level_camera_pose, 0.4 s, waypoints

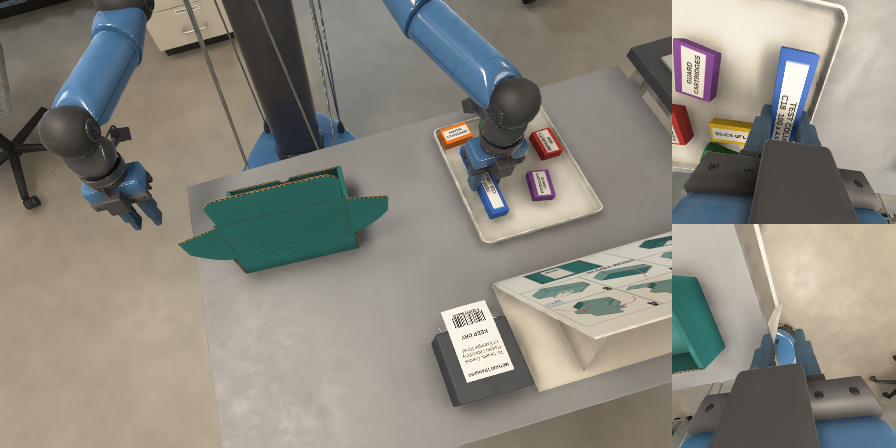R -420 693 352, 3 99 -14, -98 0 -21, 28. L 216 767 442, 0 100 0, -97 0 -25, 33. Base. Camera 805, -9 90 42, 100 10 0
R395673338503599486402500479028 L554692360500600500403500475033 B500500500

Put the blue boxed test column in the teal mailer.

R395673338503599486402501479028 L540682361500600500400500494027
